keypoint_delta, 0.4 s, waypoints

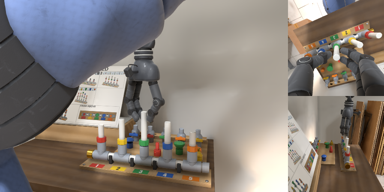R 0 159 706, 1 100 0, -76 0 66, 24, tips 0 -24 176, 15 22 178, -15 23 178. Camera 1168, 0 14 99, 100 1 0

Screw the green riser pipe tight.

R502499502504500531491500470t500500500i500499500m500499500
